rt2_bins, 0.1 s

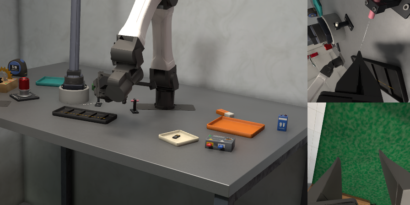R 399 -295 927, -6 -3 -100, 4 100 -3, 75. L 146 119 842, -60 -57 -57, 62 11 -77, 0. Camera 1675 141 1263, -96 7 -27, 6 100 4

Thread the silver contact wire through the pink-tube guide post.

0 128 128 128 128 128 128 0 128 128 128 128 128 128 255
